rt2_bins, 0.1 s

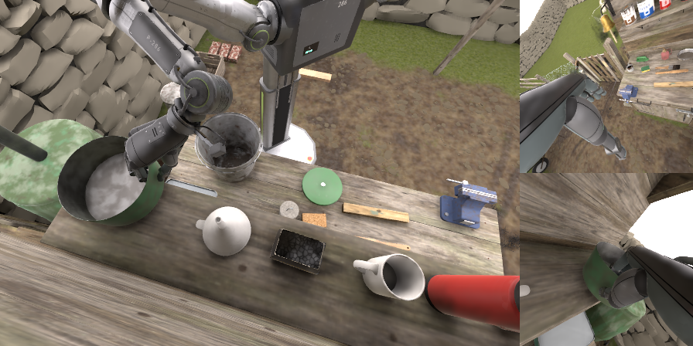R 439 -719 602, 0 -30 -95, -6 -95 30, 0, tips 19 49 146, 25 64 149, 6 61 148, -14 59 143, -31 66 129. L 449 406 741, 0 0 -100, -100 0 0, 114, tips 18 13 147, 25 -124 148, 5 -124 149, -15 -125 145, -33 -123 122. Camera 738 -604 1109, -35 19 -92, 48 87 -1

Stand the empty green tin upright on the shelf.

0 129 127 128 127 127 128 255 128 128 128 128 128 128 128 128 128 128 128 128 128 128 128 128 128 128 128 128 128 0 128 128 128 128 128 128 128 128 128 128 128 128 128 128 128
